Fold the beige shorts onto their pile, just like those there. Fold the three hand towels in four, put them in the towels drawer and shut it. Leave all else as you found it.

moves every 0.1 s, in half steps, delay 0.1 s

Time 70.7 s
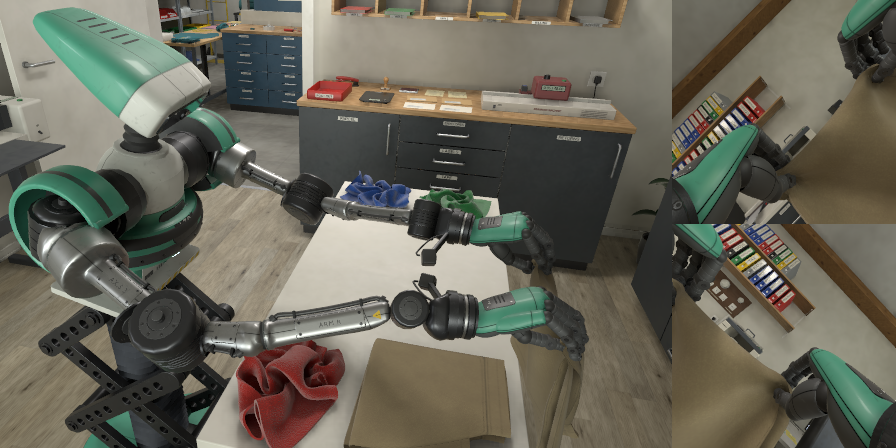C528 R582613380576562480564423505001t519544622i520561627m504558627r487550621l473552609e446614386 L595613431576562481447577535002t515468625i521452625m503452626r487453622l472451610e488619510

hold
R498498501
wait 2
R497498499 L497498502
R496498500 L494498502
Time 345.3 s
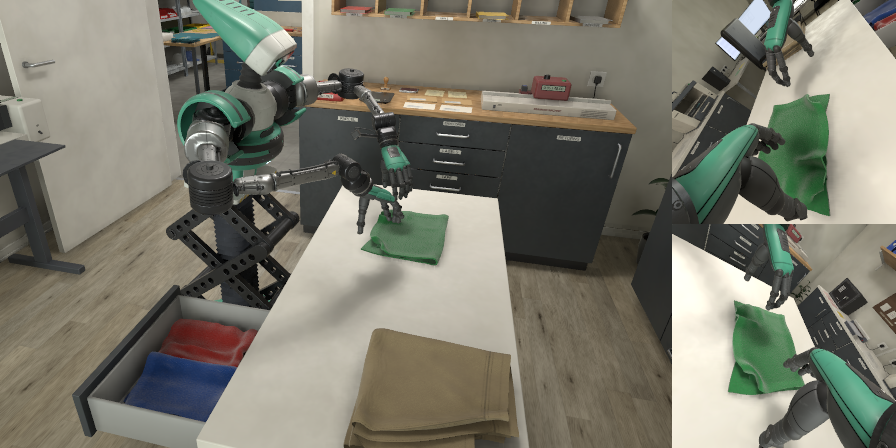C528 R533656550508600498579495561096t515491624i521601626m504604625r487604622l472603603e437607496 L551656610507600498470504595088t515504624i521401625m504402625r488401622l472401605e517597714

L498496501l500502501
Ll500501501
Ll500499500
R498500501t500506501i501500500m500496500r500498500l500498501 Lt500498500i500503500m500503500r500501500
R499500506500498500500t500512501i500494500m500491500r500492500l500494503 L505500497500502500500t500492500i500508500m500509500r500507500l500504502
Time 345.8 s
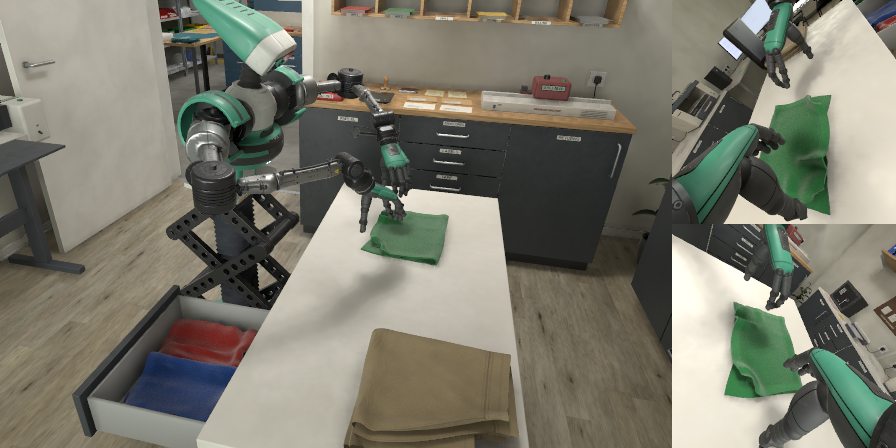C528 R534655550508600498579495561095t515492624i521601626m504602625r487603622l472602603e437607496 L551655611507600498469504595087t515504625i521402626m504402625r488401622l472402606e517597715

R500500512500496500500t500514501i500491500m500487501r500489500l500492504 L510500494500506500500t500489500i500511500m500513500r500511500l500508503
R503500524499490498500t500512500i500491499m500487500r500489500 L519500485502510499500t500489500i500511500m500512501r500511500l500511503
R506500534499486498500t500510500i500492499m500488500r500489500l501492503 L529500479502514499500t500491500i500504500m500505501r500510500l500509502
R505502542497482499500t500505500i500490500m500495500r500490500l501489502 L534502476501518502500t500497500i500504500m500504500r500504500
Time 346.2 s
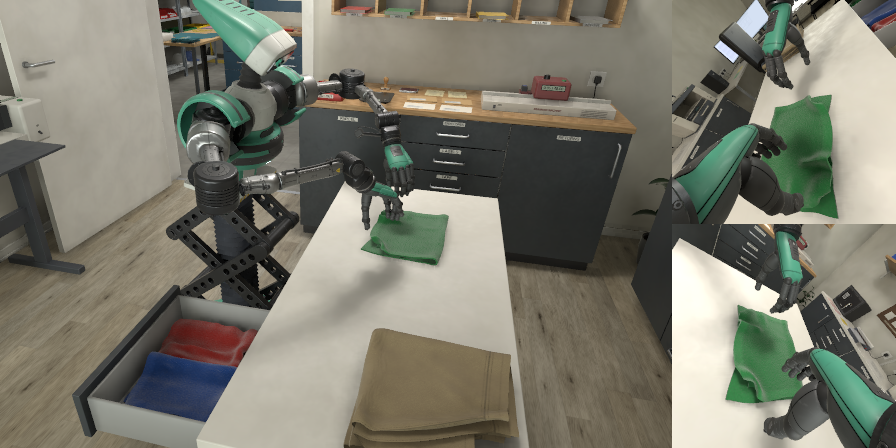C528 R535655555509600498574495567065t515508625i521589625m504586625r487589622l472593608e440608497 L555655608507600498476503597061t515491625i521415626m504416626r488414622l472414609e520597711

R508502545497480499500t500504500i500495500m500496500r500496500 L537502472500520500500t500497500i500503500r500503500
R509502547497480499500t500499500i500501500m500499500r500497500 L537502469502520499500t500496500
R509504544497480499500t500506500i500499500m500498500 L537504469502520499500t500500499
R509504544499480498500t500501500e536500515 L536504467502520499500t500496500i500503500m500502500e522504453
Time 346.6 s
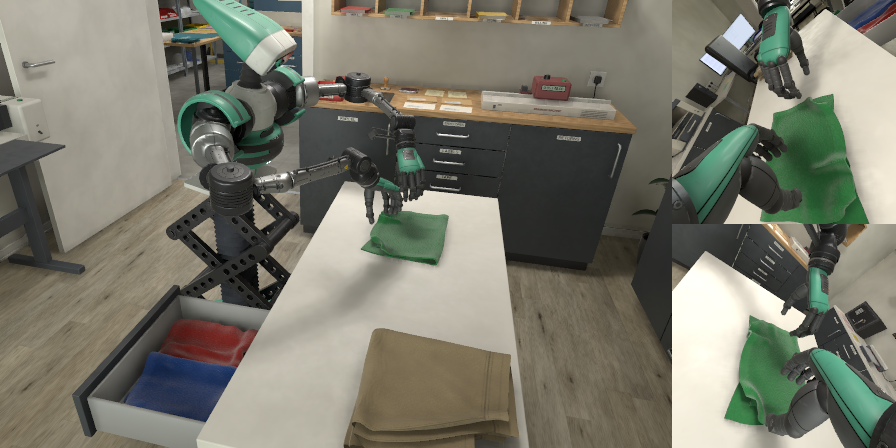C528 R536656565510599497564496577058t515511625i521585626m504583625r487583622l473584609e448610500 L563656601506600499491502600055t515487624i521417626m505418625r488417622l472415610e525599702

R510506546499480498500t500504500i500496500m500498500 L535504466502518499500t500501500i500501500m499500500
R512510545497480499500t500498500i500498500m500499500 L534506464499518498500
R512514545497482499500 L532512465499520498500m500499500
R515518545497482499500 L532518465500520500500
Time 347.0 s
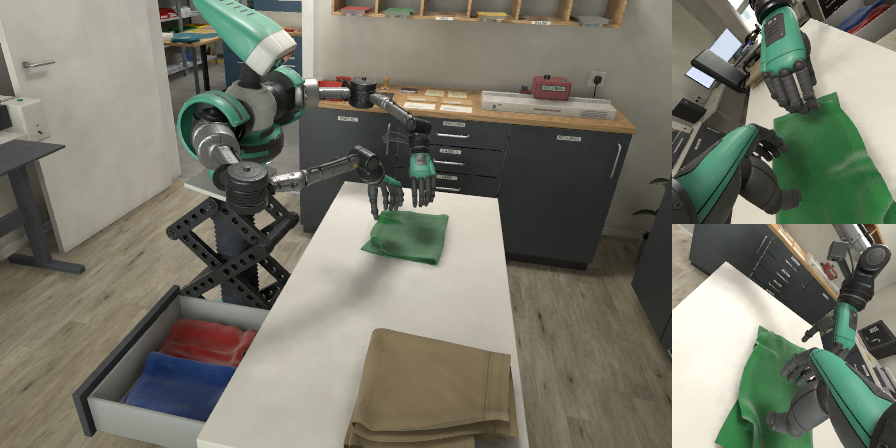C528 R539658574511599497552497586054t515513625i521582626m504582625r487583622l473584609e456611504 L570658594507600498506502600055t515488624i521419626m504418625r488417622l472415610e529601690

R516522544494480499500 L532522461500520500500
R516528544494480499500 L530528457499520498500
R517530541497480499500 L528532458499518498500
R516530540497482499500 L527532461501518497500
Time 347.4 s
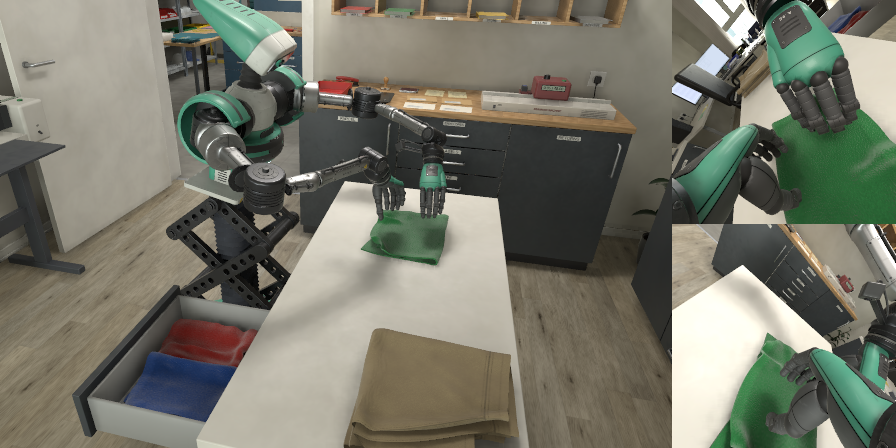C528 R543664584512599495538500592055t515512625i521582626m504582625r487583622l473584609e465614511 L576664585506600497520502598055t515488624i521419626m504418625r488417622l472415610e531607675

R515528535496484498500 L524528463501516497500
R512520526499488498500 L516520473500510500500
R507512515499494498500 L509514485500506500500
R503504508
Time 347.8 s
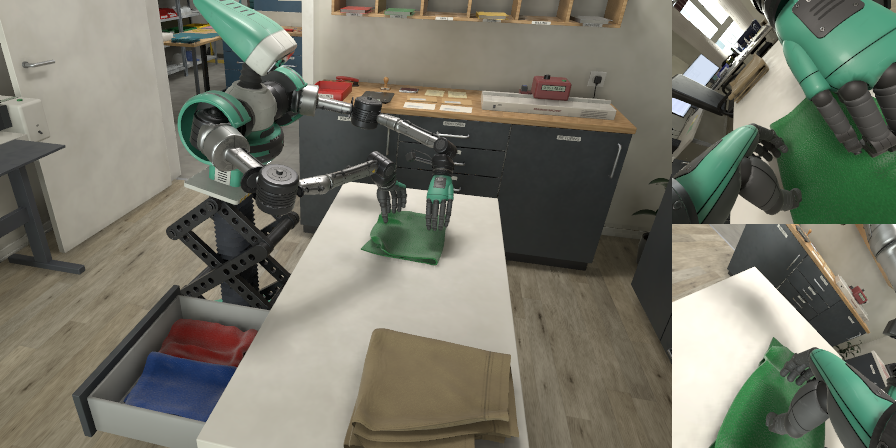C528 R546669589513599495530501595055t515512625i521582626m504582625r487583622l473584609e470617516 L580669579506600497529502596055t515488624i521419626m504418625r488417622l472415610e530610662

L502500499
hold
R499500498
hold
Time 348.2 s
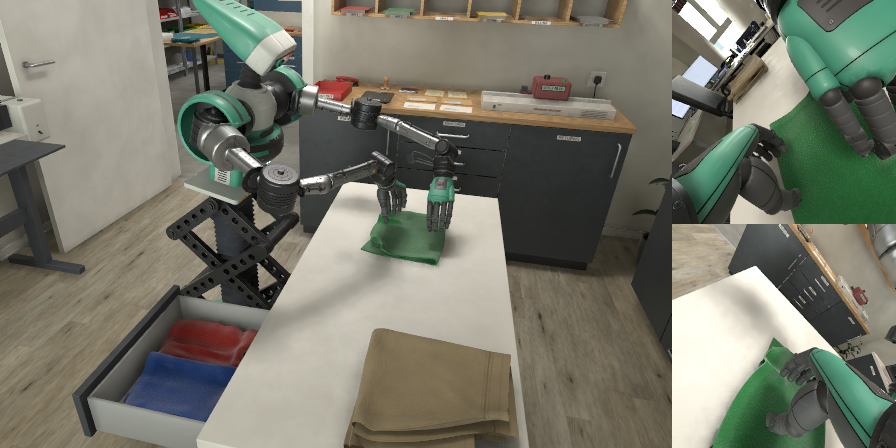C528 R546669590513599494530501595055t515512625i521582626m504582625r487583622l473584609e470617516 L580669579506600497529501596055t515488624i521419626m504418625r488417622l472415610e530610661

hold
R500508500 L500506500
R500516500e501500502 L499516498
R499524498 L499524498
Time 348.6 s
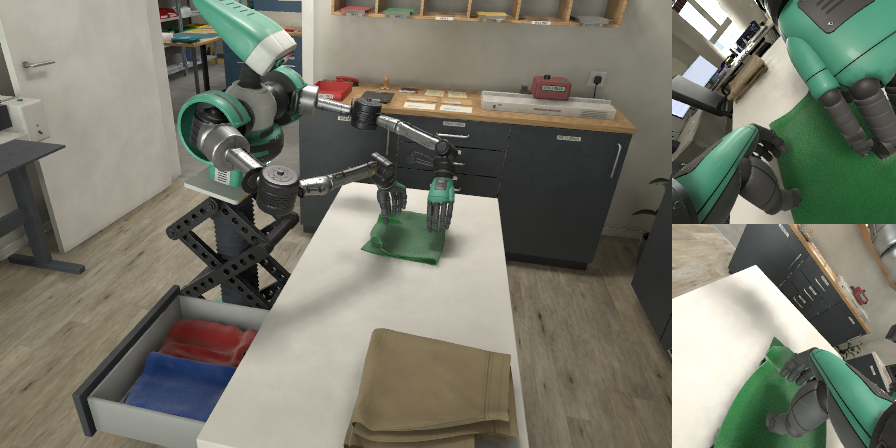C528 R546671590513599494530501595055t515512625i521582626m504582625r487583622l473584609e470617516 L580671579506600497529501596055t515488624i521419626m504418625r488417622l472415610e530611660

R499528498 L500528500
R497532499 L499530498
R498530501 L499528498
R499526498 L500524500
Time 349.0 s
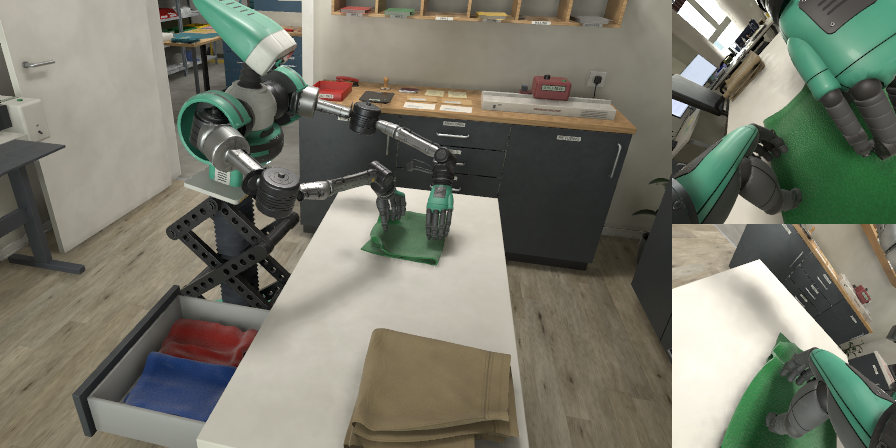C528 R545677589513599495530501595055t515512625i521582626m504582625r487583622l473584609e469620516 L580677579506600497529501596055t515488624i521419626m504418625r488417622l472415610e529614658

R499520498 L500520500
L500512500
R499510498 Li500499500
hold
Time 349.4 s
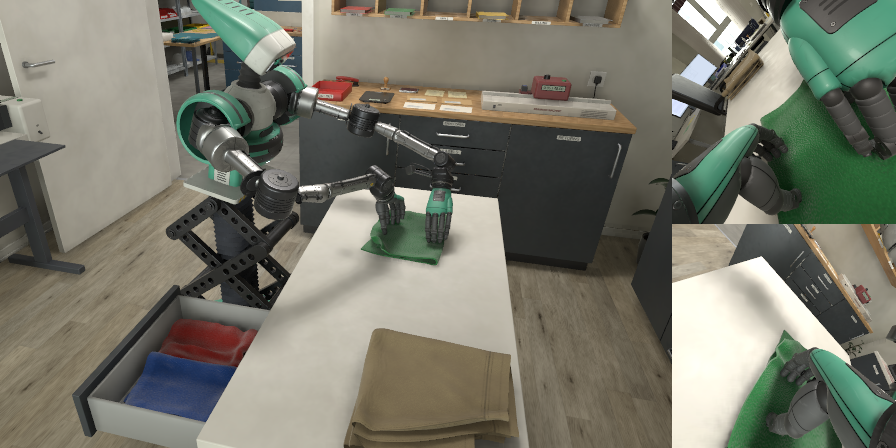C528 R545679589514599495530501595055t515512625i520582625m504582625r487583622l473584609e469621517 L580678579506600496529502596055t514489624i521419625m504418625r488417622l472415610e528615657

hold
Rt500502500i501497500m500497500r500497500l500497500 Lt501497500i500503500m500502500r500503500l500501500
Rt500504500i501495500m500495500r500495500l500494500 Lt501495500i500505500m500505500r500505500l500504500
Rm500495500r500495500 Lr500505499
Rt501505500i500495500m500495500r500495500l500494500 Li500505500m500505500r500505499l500503500
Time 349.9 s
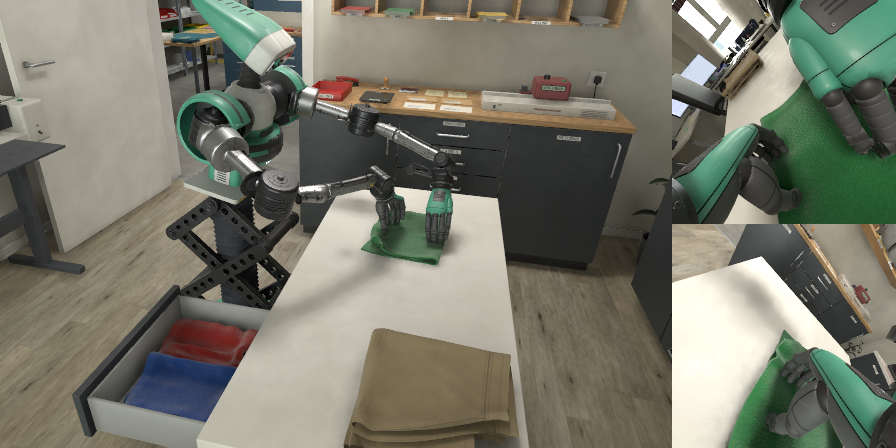C528 R545679589514599495530500595051t514513625i521580625m504578625r487578622l473579609e469621517 L580678578506600496529502596051t515487624i521421625m504422625r488422622l472419610e528615657

Ri500495500m500495500r500495500l500494500 Lt500495500i500505500m500505500r500505500l500503500
Rt501505500i500495500m500495500r500494500l500495500 Li500505500r500505500l500503500
Ri500495500m500495500r500494500l500495500 Lt500495500i500505500m500505500r500505500l500503500
Rt500505500i500495500m500495500r500494500l500495500 Lt501495500i500505500m500505500r500505500l500503500
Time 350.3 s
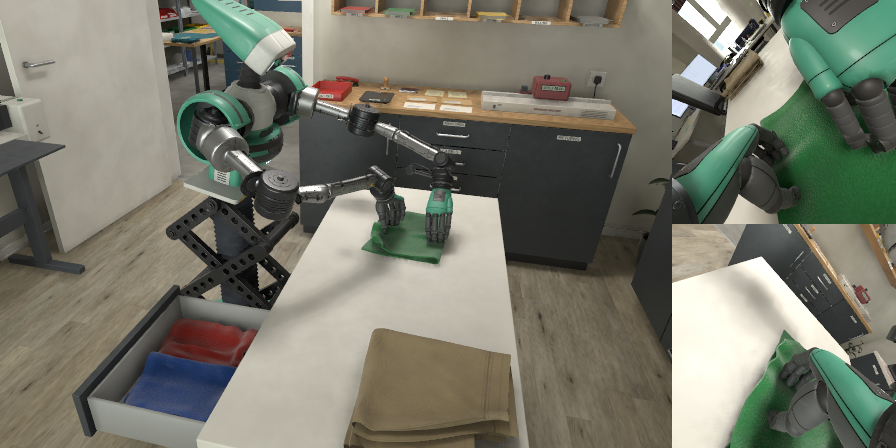C528 R545679590514599495530500595043t515516625i521577625m504572625r487571622l473572609e469621517 L580678578506600496529502596044t514485624i521426625m504427625r488428621l472422610e528615657

Rt500505500i500495500m500495500r500494500l500495500 Lt501495500i500505500r500505500l500503500
Rt500506500i500495500m500495500r500494500l500495500 Lt501495500i501505500m500504500r500505500l500504500
Rt501507500i500495500m500495500r500494500l500495500 Lt501495500i501506500m500504500r500505500
Rt501507500i500495500m500495500r500494500l500495500 Lt501494500i500506500m500504500r500505500l500504500
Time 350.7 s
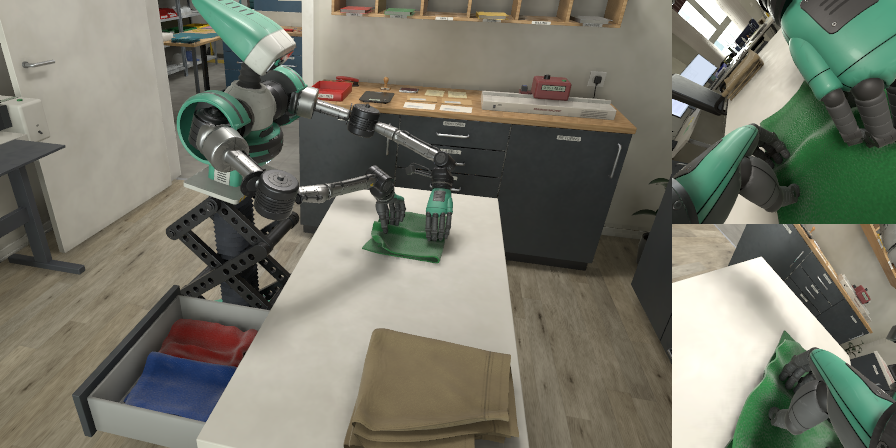C528 R545679590514599495530500595034t514521625i520573625m504566626r487564622l473566609e469621517 L580678578506600496529502596035t514481624i521431626m504432625r488434621l472427610e528615657

Rt501507500i501495500m500494500r500494500l500495500 Li500506500m500504500r500505500l500504500
Rt501507500i501495500m500494500r500494500l500495500 Lt500494500i500506500m500504501r500505500l500505500
Rt501508500i500495500m500494500r500494500l500495500 Lt500494500i500506500m500504501r500505500l500506500
Rt501508499i500495500m500494499r500494499l500495500 Lt500494500i500507500m500505500r500505500l501506500
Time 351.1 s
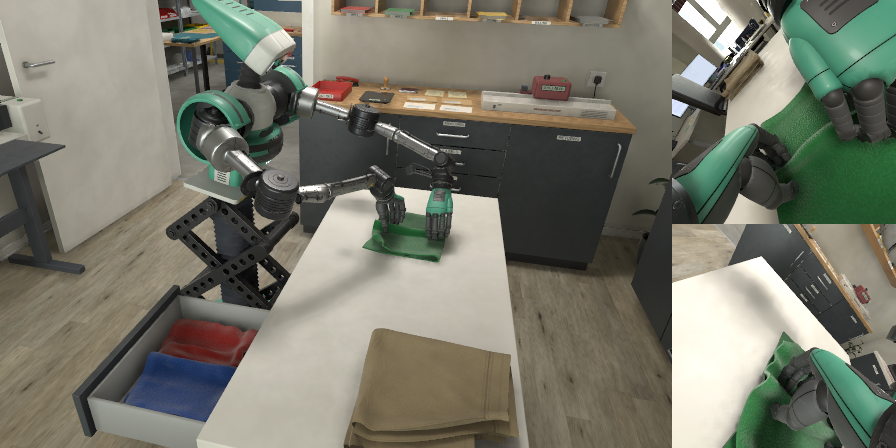C528 R545679589514599495530501595021t514528625i521568625m504560626r487556622l472559609e469621517 L580678578506600496529502596025t514477625i521436626m504437626r488440622l472433610e528615657

Rt501508499i500495500m500493499r500494499l500495500 L501512502t501493500i500507500m500506500r500505500l501506500
Rt501508499i500495500m500494499r500494500l500495500 Lt501492499i500508499m500506499r500505500l500506500
Ri500495500m500494500r500495500l500495500 Lt501491499i500505499m500506500r500505500l500506500
Rt501502500i500494500m500494500r500496500l500495500 Li500502499m500506500r500505500l500506499
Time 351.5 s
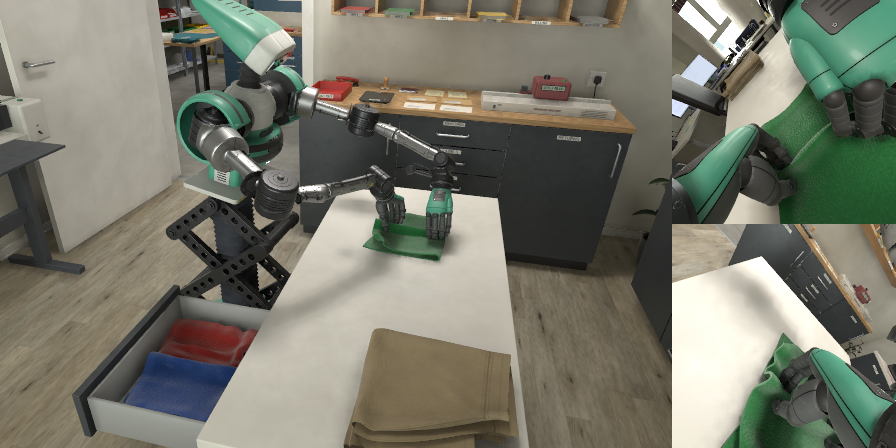C528 R545679589514599495530501595012t514531625i521562626m504555626r487549622l472553609e469621517 L580678578506600496529502596016t514473625i521442626m504443626r488446622l472441610e528615657

Rt501502499i500494500m500493499l500496500 Lt501497500i500502499m500506500r500506500l500506499
Ri500493500m500499499 Lm500507499r500506499l500506500
Ri500493500 Lt501491498i500505498m500503498r500502499
Ri500492499 Lt502477493i499512496m500506496l500503500
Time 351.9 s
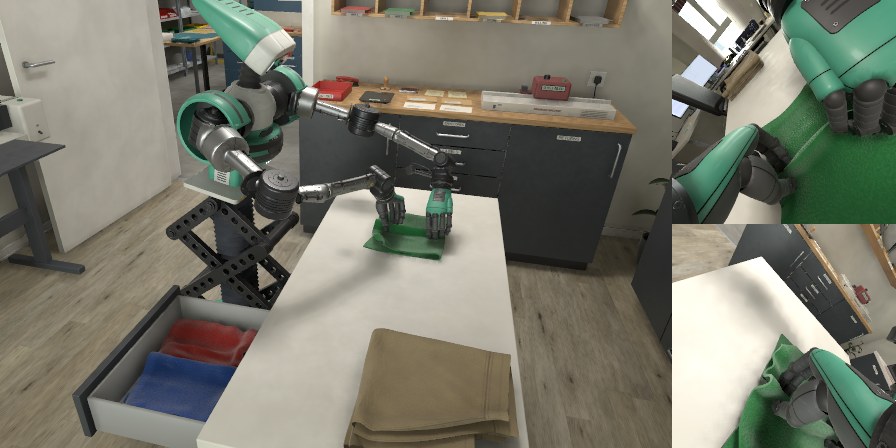C528 R545679590514599495530501595011t514530625i521557627m504553626r487547622l472549609e469621517 L580678578506600496529502596013t514473625i521442626m504446626r487451622l472448609e528615657

Rt501511498i500494498m501496499 Lt504466487i499517493m501508495
Rt503523493i500489495m501492497 Lt505464485i499517493m501510495
Rt504534486i499483492m501489495 Lt505467486
Rt505536484i499482491m501489495 Li499516493r500502500
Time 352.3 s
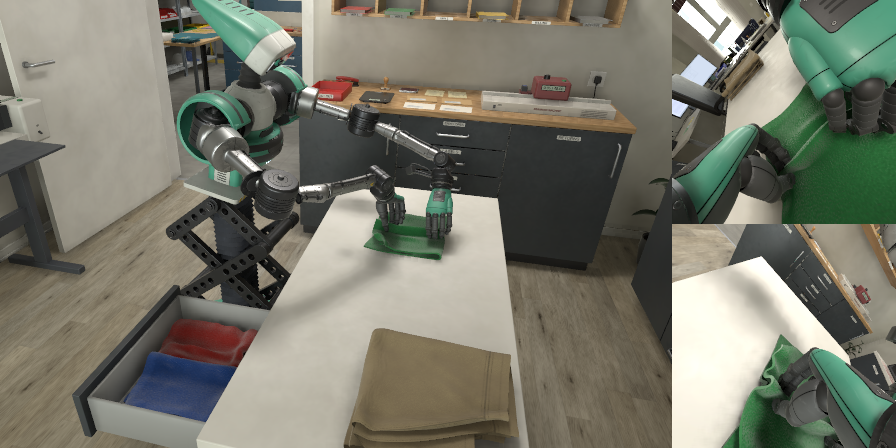C528 R545679589514599495530501595006t514532625i521554626m504551626r487547622l472549609e469621517 L580678578506600496529502596006t515467624i521445625m505446625r487449622l472449609e528615657

Ri498482492 Lt504467485i498517493m500511495r500503500l501501500
Ll501502500
Rt503536484i493486493 Li498517493m500512495r501504499
Rm499488494 Ll500501500
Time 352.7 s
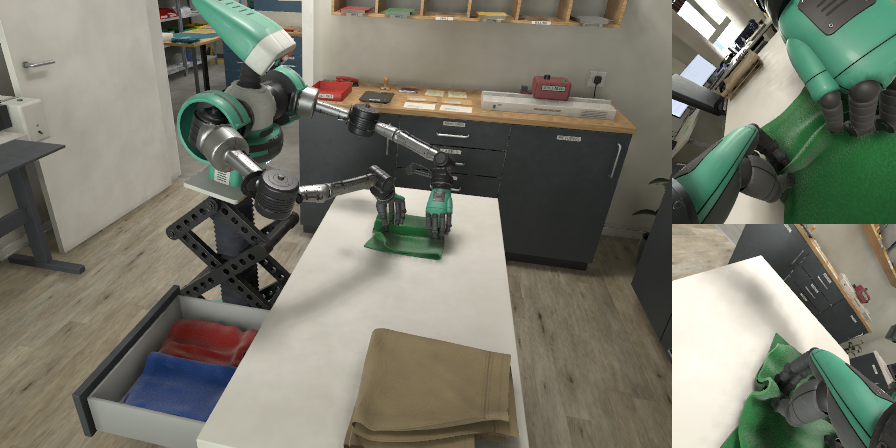C528 R546679589514599495530501595005t515532625i525552625m506552626r487548622l472549609e469620517 L580679578506600496529502596005t513467624i517447625m503447625r487451623l473451609e528615658

Ri494485493 Lt505466485i503517493
Ri498483492 Li503517493
Rt506536484 Lt505465485m502512495
hold
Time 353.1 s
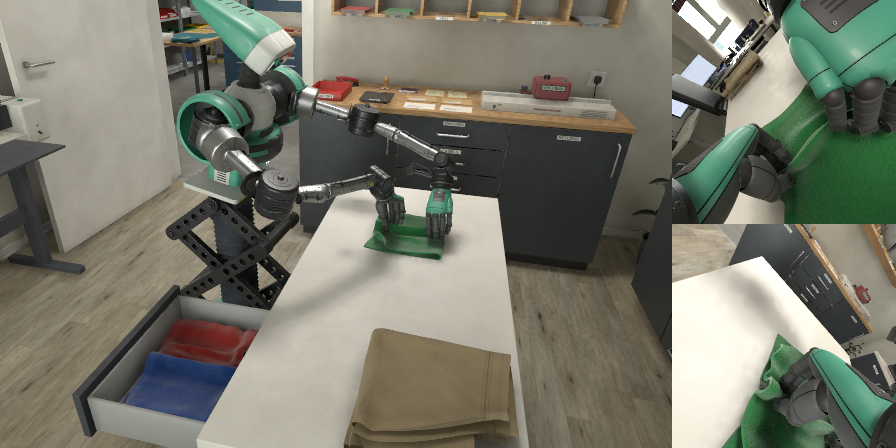C528 R545679589514599495530501595004t513533625i520553625m504551626r487548622l472549609e469620517 L580678578507600496529502596005t516467625i523448625m504447626r487451623l473451609e528615657

Li497517492
Ri500482492 Lm501512494
hold
Li500518492
hold
Lt505464484
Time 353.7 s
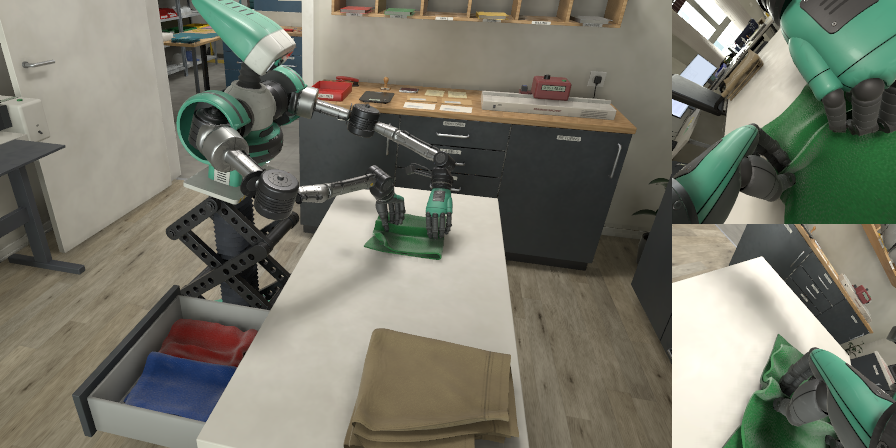C528 R545679589514599495530501595004t513533625i519552625m503551626r487548622l472549609e469621517 L580678578506600496529502596005t514467625i517447625m503448626r487451623l473451609e528615657

Li502518492
hold
hold
hold
R502502499 L501504502e501492502
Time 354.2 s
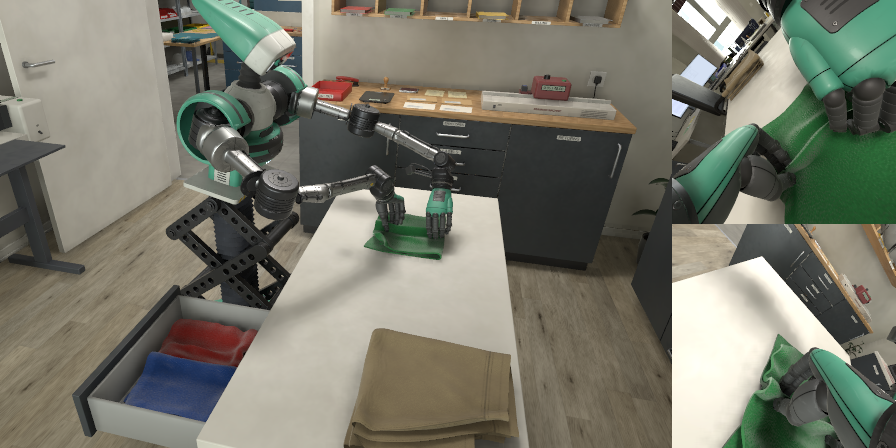C528 R545679589514599495530501595004t513533625i519552625m503551626r487548622l472549609e469620517 L580678578507600496529502596005t515467625i521447625m504448626r487451623l473451609e528615657

R502494499 L501496502
R502482499 L501484502
R500470500 L499474503m501513494
R498464501t506536484m502488494 L499466503
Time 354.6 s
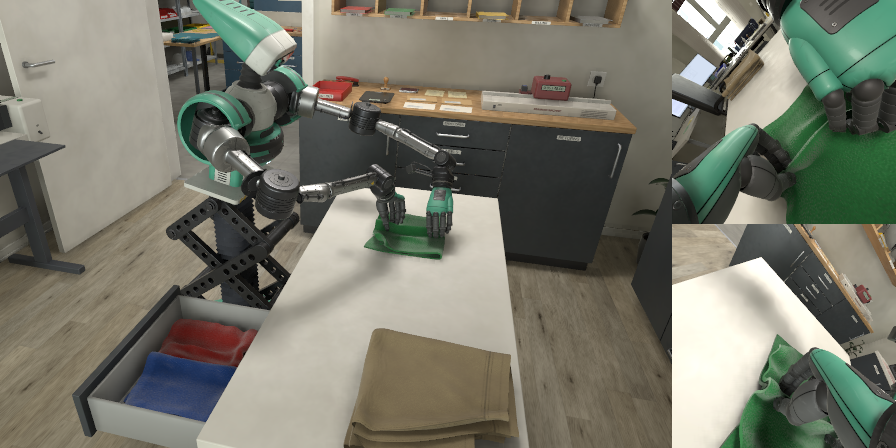C528 R546676589513599495530501595004t513533625i519553625m503551626r487548622l472549609e469619516 L581676578506600497529501596005t515467625i521447625m504448626r487451623l473451609e529613659

R498464501 L498464501i498519492
R498466501m500487494 L500466500
R499468498e502482496 L500470500t504463483
R500472500e502482496 L500474500m504512494
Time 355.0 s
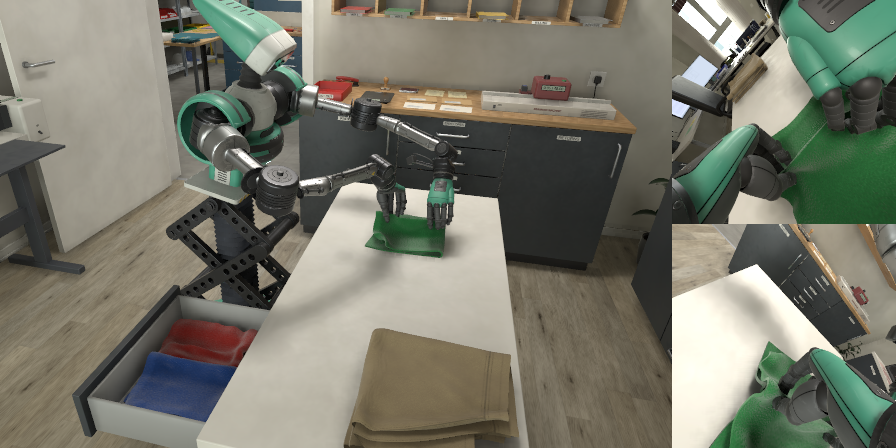C528 R545669589513599495530501595004t514533625i519552625m508552627r487548622l472549609e469616515 L581669579506600497529501596004t516467625i523448626m501449626r487452622l473451609e530609661

R498480501 L500480500i496519491
R498490501 L500490500
R500496500 L500496500
hold
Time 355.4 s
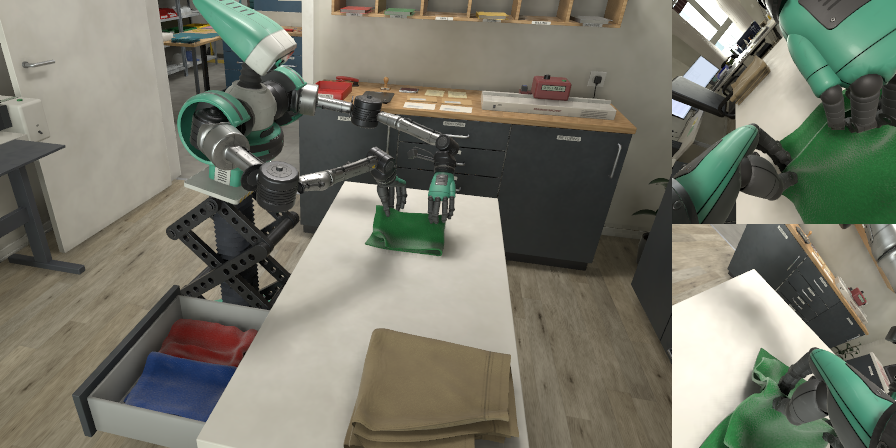C528 R545665589513599494530501595004t514533625i519552625m507551627r487548622l472549609e470614515 L581665579506600497529501596004t518467625i522448626m508449627r488453622l473451609e530608661

hold
R498492501 L500492500
R498484501 L498484501
R500472500500498500500 L498472501
R500464500 L500464500
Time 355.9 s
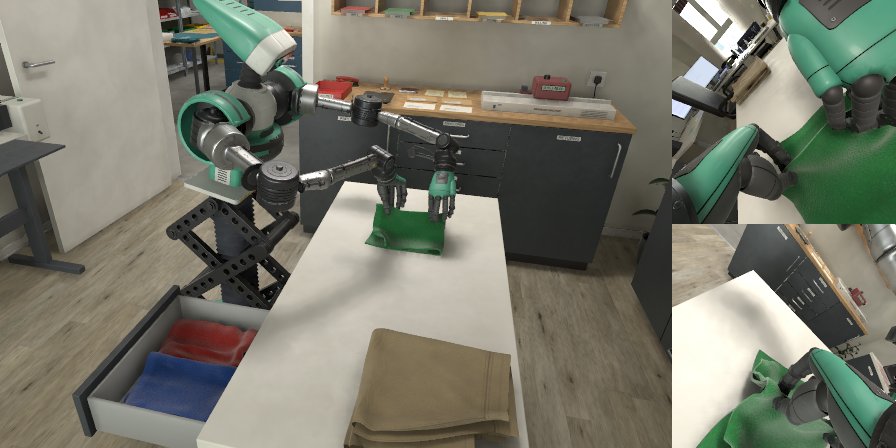C528 R545663589513599495530501595004t514533625i519552625m507551627r487548622l472549609e470613515 L581663579506600497529501596004t518467625i522448626m508449627r488453622l473451609e531607662

R500458500 L500458500499500498500
R499458498 L498458501
R499456498499500503500 L499458503e503474505
R500456500 L500458500
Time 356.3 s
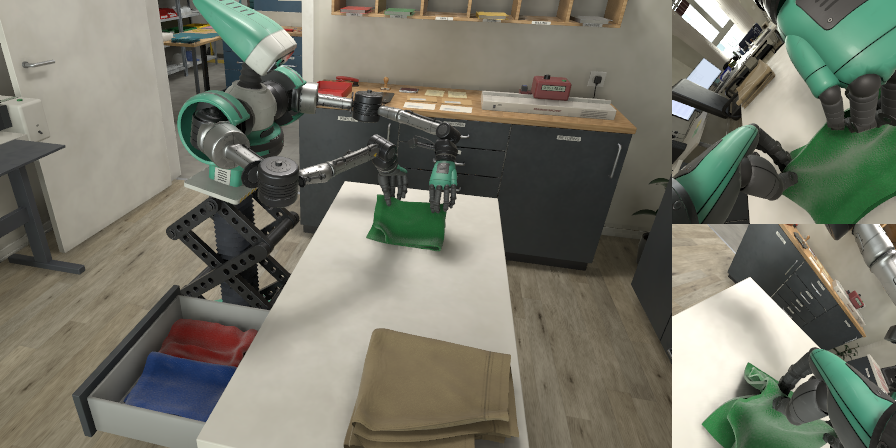C528 R545654589513599495529501596004t514533625i519552625m507551627r487548622l472549609e470610514 L580654579507600496529502596004t518467625i522448626m508449627r488453622l473451609e531603663

R498458501 L500456500500498500500
R498458501500498500500 L498458501
R500456500 L501458502
R500460500e504476500 L500460500501500497500
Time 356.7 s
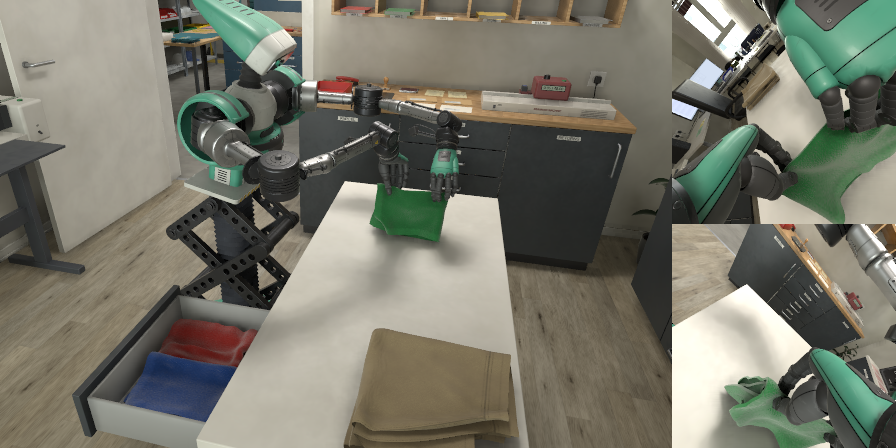C528 R545645589513599495528502596004t514533625i519552625m507551627r487548622l472549609e471606515 L581645579507600496528502596004t518467625i522448626m508449627r488453622l473451609e531598664

R499470498 L500468500
R499478498 L498480501
L500488500
L500496500
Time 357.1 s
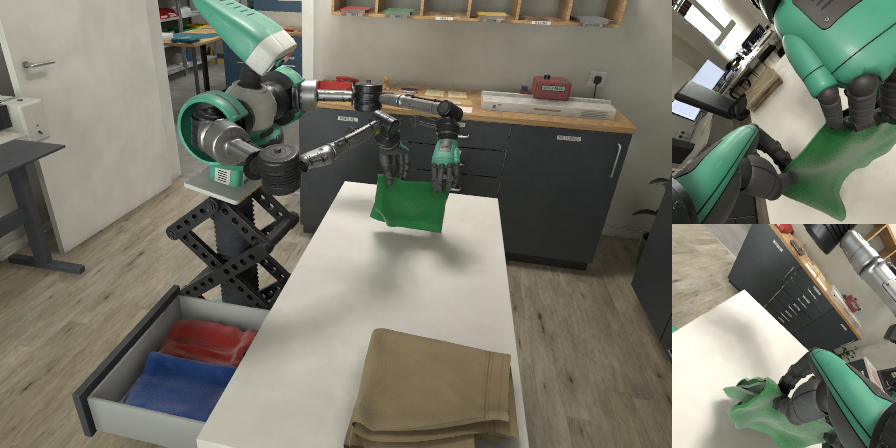C528 R545639589513599495528502596004t514533625i519552625m507551627r487548622l472549609e472603515 L581639579508600496528501596004t518467625i522448626m508449627r488453622l473451609e531596664

hold
hold
hold
R498498501
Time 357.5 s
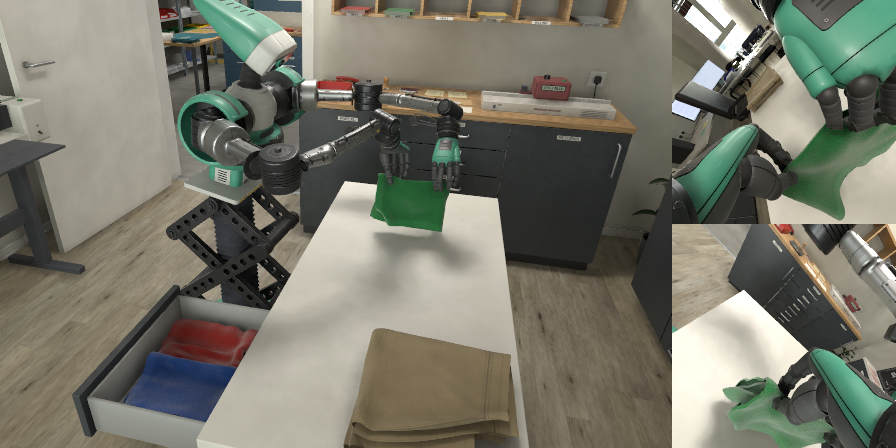C528 R545639589512599495528502596004t514533625i519552625m507551627r487548622l472549609e472603515 L581639579508600496528501596004t518467625i522448626m508449627r488453622l473451609e531596664

hold
hold
hold
hold
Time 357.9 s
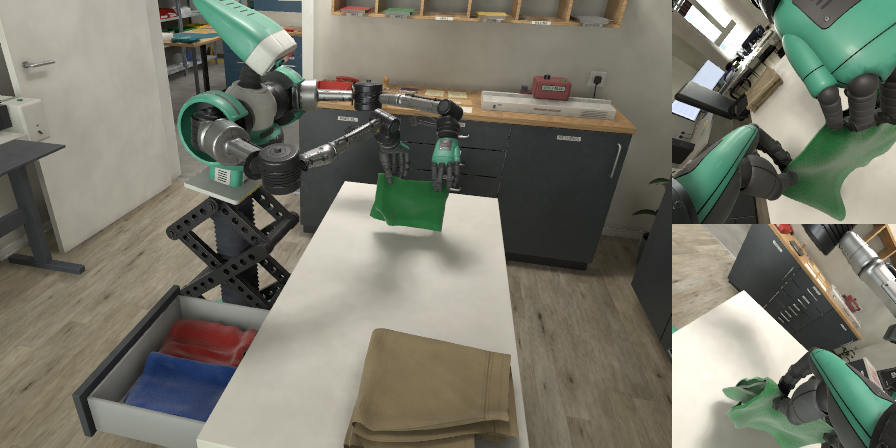C528 R545639589512599495528502596004t514533625i519552625m507551627r487548622l472549609e472603515 L581639579508600496528501596004t518467625i522448626m508449627r488453622l473451609e531596664

hold
hold
hold
hold
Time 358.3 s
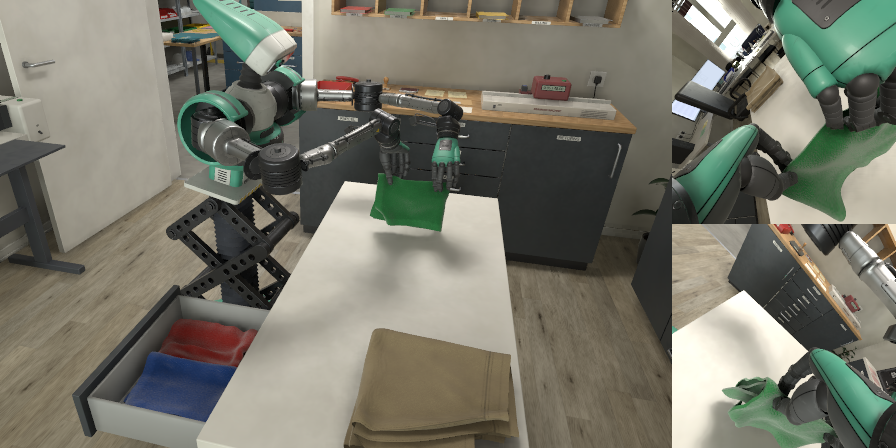C528 R545639589512599495528502596004t514533625i519552625m507551627r487548622l472549609e472603515 L581639579508600496528501596004t518467625i522448626m508449627r488453622l473451609e531596664

hold
hold
hold
hold
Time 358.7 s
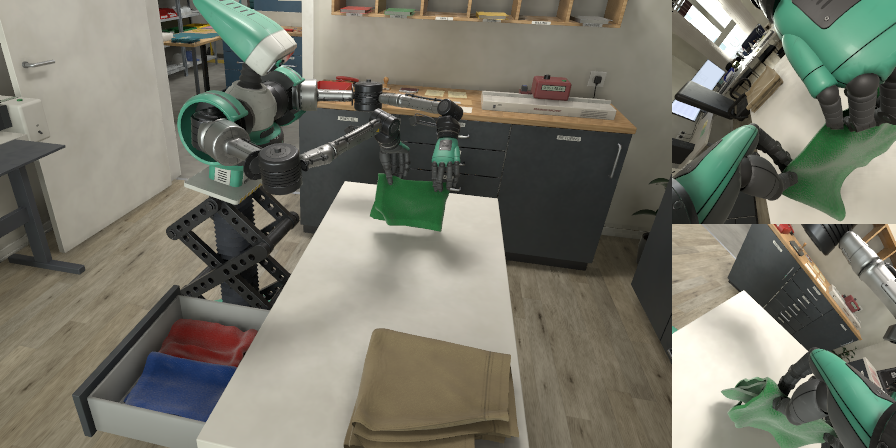C528 R545639589512599495528502596004t514533625i519552625m507551627r487548622l472549609e472603515 L581639579508600496528501596004t518467625i522448626m508449627r488453622l473451609e531596664

hold
hold
hold
R494500499500498500500 L494500502500498500500
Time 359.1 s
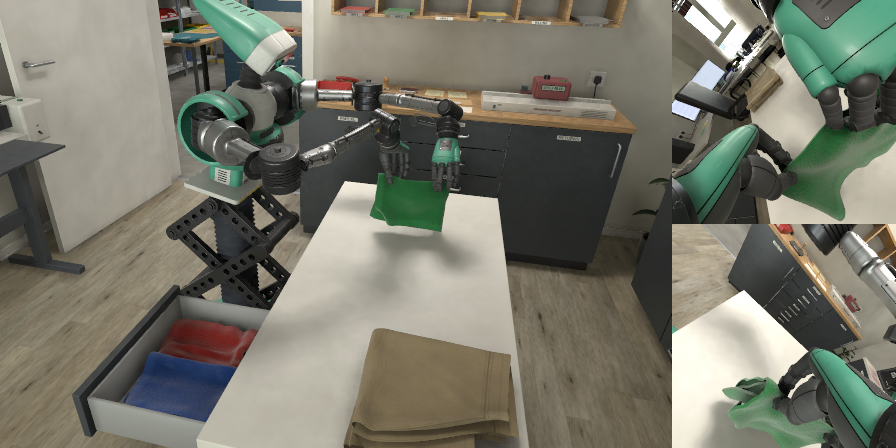C528 R545639589512599495528502596004t514533625i519552625m507551627r487548622l472549609e472603515 L581639579508600496528501596004t518467625i522448626m508449627r488453622l473451609e531596664

R487500499 L487500501500496500500
R476500496498494501500 L476500503500494500500
R465500494498492501500 L467500504500492500500e500490540
R454502491500488500500 L457502506500488500500
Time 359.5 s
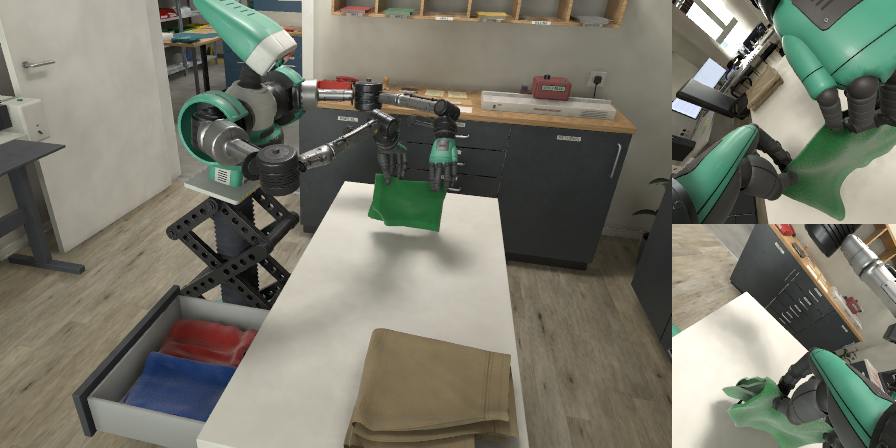C528 R542639588512599495525502597004t514533625i519552625m507551627r487548622l472549609e469604512 L577639579508600497525501597004t518467625i522448626m508448627r488453622l473451609e532595670

R447502489500486500500 L445502507500486500500
R444502486498486501500 L441502507500486500500
R442502487499486503500 L441502507500486500500
R441504490501486502500 L441502507500486500500
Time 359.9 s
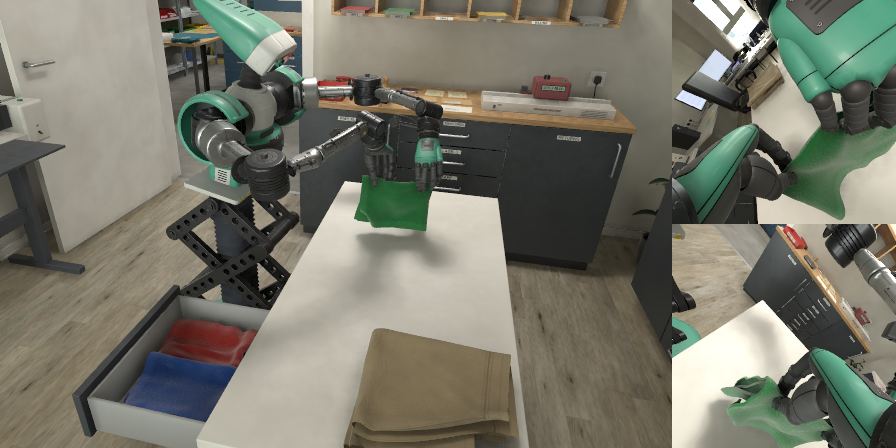C528 R530640586513599495515503599004t515533625i519552625m507551627r487548622l472549609e462605507 L566640580509600498515501599004t517467625i522448626m509448627r488453622l473451609e531593681

R443504489500484500500 L441502507500486500500e492480536
R442502487498484501500 L441502507498486501500e492478531
R442502487498486501500 L443502508500486500500
R443502489499486503500 L443502508500484500500
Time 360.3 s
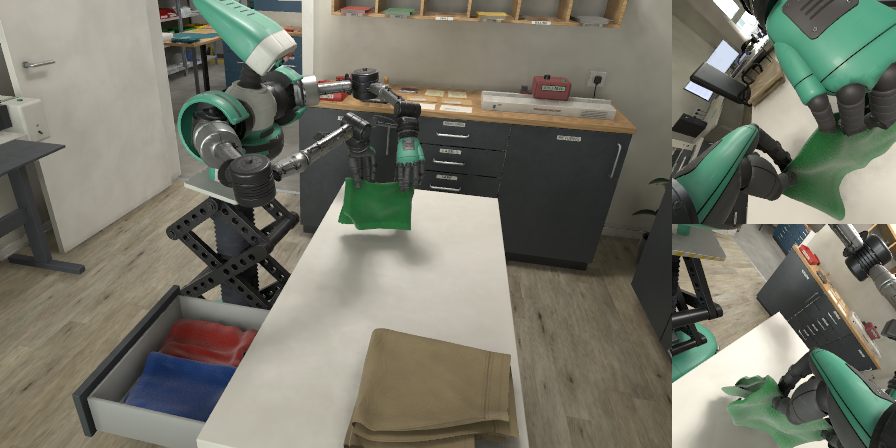C528 R518641583513599497504503600004t515533625i519552625m507551627r487548622l472549609e454606502 L553641582510600498504502600004t517467625i522448626m509448627r488453622l473451609e529589688

R442504487499486503500e462496482 L442502506501484502500
R444504486498484501500e459494481 L443502508500486500500
R444502486500484500500 L442504509500486500500
R443502489499486503500 L441502507500484500500
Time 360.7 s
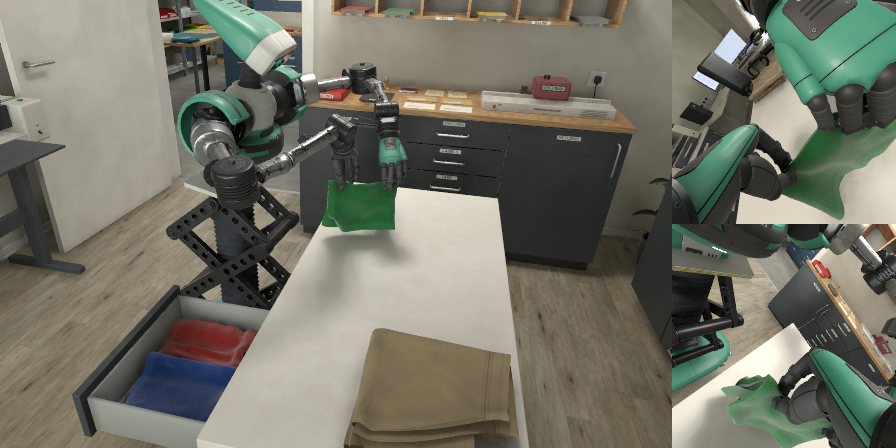C528 R506641581513599498493503600004t516533625i519552625m507551627r487547622l472549609e445606499 L541641583510599499493502600004t516467625i522448626m509448627r488453622l473451609e528586692

R443504489498486501500 L442502506501484502500
R443504489498484501500 L442502506500486500500
R442502487498484501500 L443502508500486500500
R443502489501486502500 L443502508500486500500e498488494
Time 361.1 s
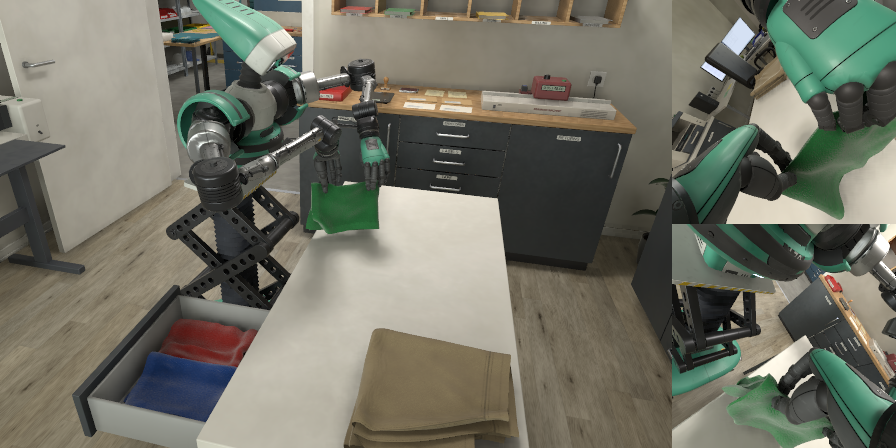C528 R493642578513599499482504598004t516533625i519553625m507551627r487547622l472549609e437605496 L528642585510599500482502598004t516467625i522448626m509448627r488453622l473451609e527584693

R446502490501486502500 L445502507502486499500e501486490
R453502490498488501500 L451502505502488499500e501486487
R460502490498490501500 L462502503500490500500
R472502494499492503500 L474502505501492502500
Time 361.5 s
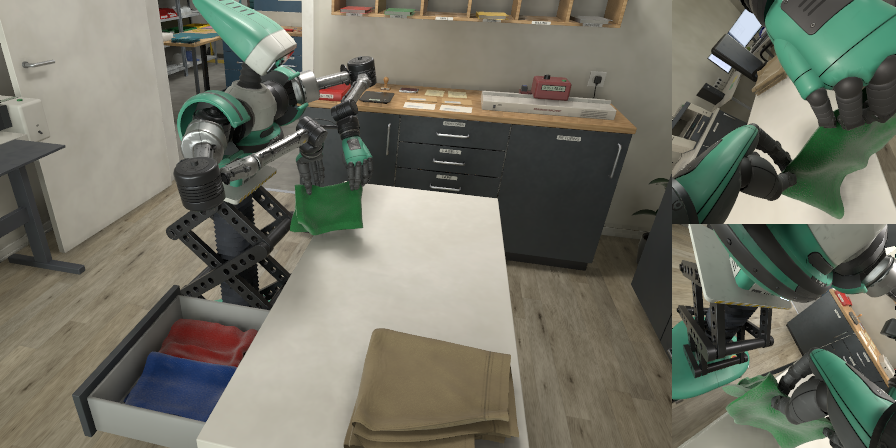C528 R482643576513599500473504596004t517534625i519553626m507551627r487548622l472549609e428605494 L517643586511599501473502596004t516467625i522448626m509448627r488453622l473451609e527582690

R483500496 L485500503
L494500502500498500500
R497500499
hold
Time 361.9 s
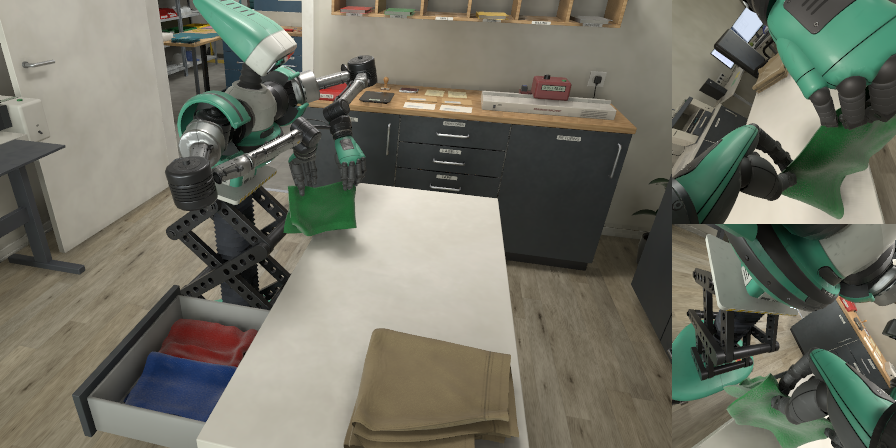C528 R479643575512599501470503595004t517534625i519553626m507551627r487548622l472549609e426604494 L514643586511599501470502595004t516467625i522448626m509448627r488453622l473451609e527581690

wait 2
B500500499
B500496492
B499490479
B498483464
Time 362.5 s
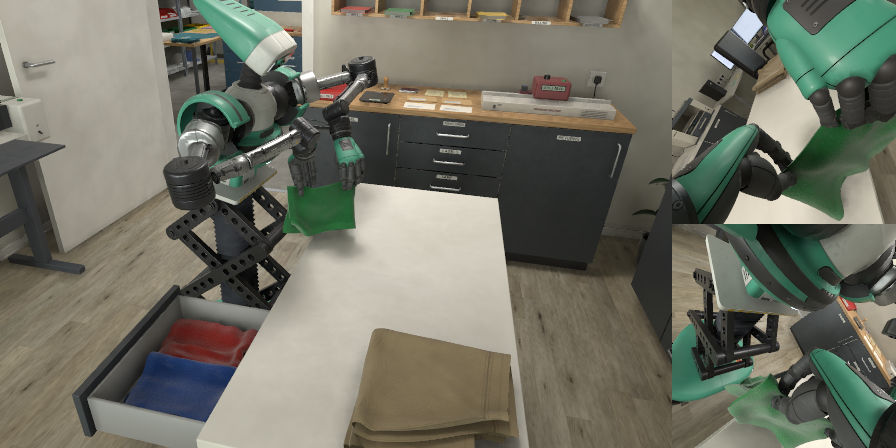C528 R478643573512599500473504596004t517534625i519553626m507551627r487548622l472549609e422604493 L513643583510599500473502596004t516467625i522448626m509448627r488453622l473451609e528581685

B497477451
B497472441
B496468434
B496466428
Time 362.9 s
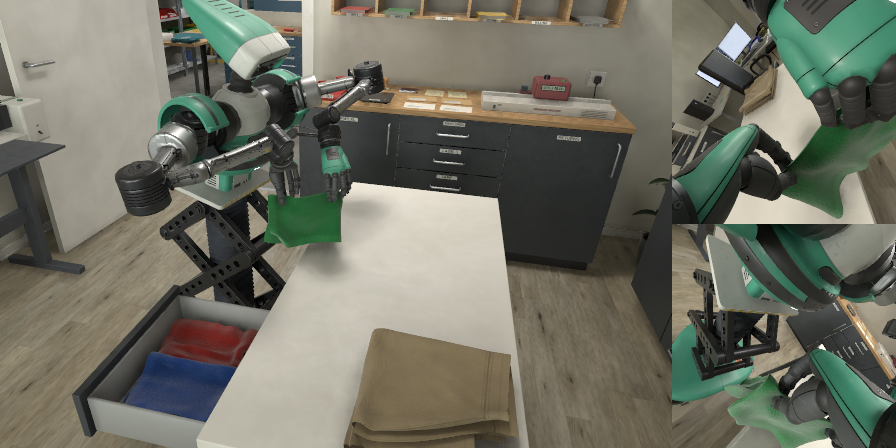C528 R462643554512599498489503599004t516533625i519553625m507551627r487548622l472549609e394604485 L499643558510599499489502599004t517467625i522448626m509448627r488453622l473451609e532581657

B495465426
B495466426
B495467430
B496470437
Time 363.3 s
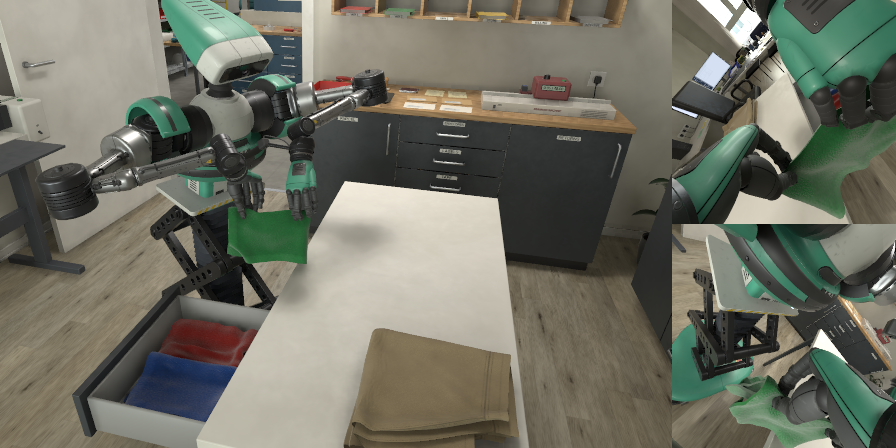C528 R438643535511599496511503599004t515533625i519552625m507552627r487548622l472549609e357604482 L475643531510599497511502599004t518467625i522448626m509448627r488453622l473451609e529581620

B497475446
B498480457
B499486470
B500493485
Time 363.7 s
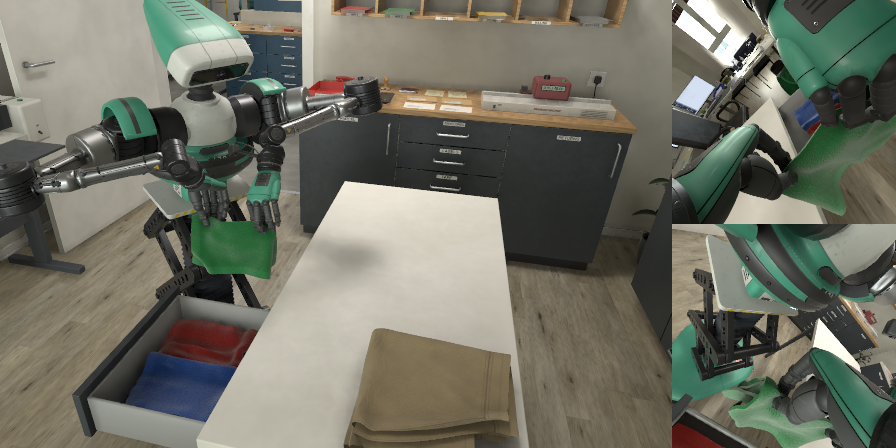C528 R422643526511599494524503597004t514533625i519552625m507552627r487548622l472549609e335604484 L458643517510599496524502597004t518467625i522448626m509448627r488453622l473451609e523581598

hold
hold
hold
hold
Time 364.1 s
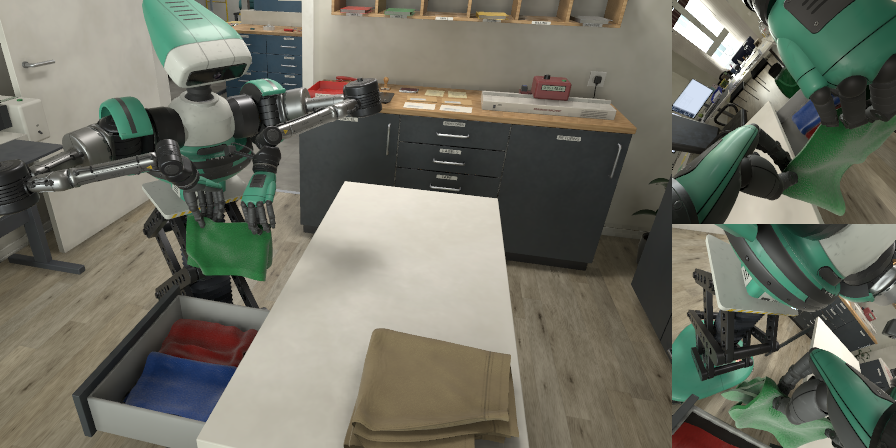C528 R422643526510599494525503597004t514533625i519552625m507552627r487548622l472549609e334604485 L458643517509599496525502597004t518467625i522448626m509448627r488453622l473451609e523581597

R497500499499500498500
hold
hold
hold
